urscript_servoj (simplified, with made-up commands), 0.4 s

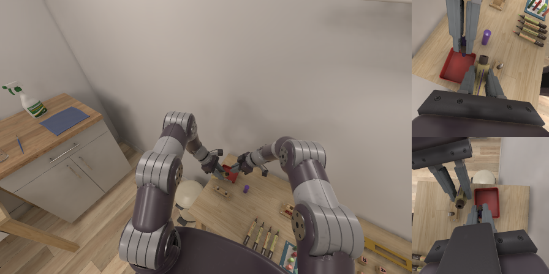R joints -15 53 22 72 57 39 -123, 512 51 102, -1 55 -84, 100 1 0, 12. L joints 9 51 25 83 61 48 28, 469 104 84, 0 -66 -75, -100 -1 1, 27. Torso joints 809. Base. Camera 20 28 845, 64 23 -73, 34 -94 0
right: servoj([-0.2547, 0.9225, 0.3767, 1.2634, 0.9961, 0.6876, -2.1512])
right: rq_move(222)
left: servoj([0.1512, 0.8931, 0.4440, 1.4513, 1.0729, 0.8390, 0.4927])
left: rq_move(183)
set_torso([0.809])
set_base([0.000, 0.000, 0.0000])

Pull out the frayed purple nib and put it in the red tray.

right: servoj([-0.3439, 1.0730, 0.2782, 1.1504, 0.7976, 0.6116, -1.8847])
right: rq_move(255)
left: servoj([0.1767, 0.9056, 0.3737, 1.4229, 0.8666, 0.7611, 0.6676])
left: rq_move(255)
set_base([0.000, 0.000, 0.0004])
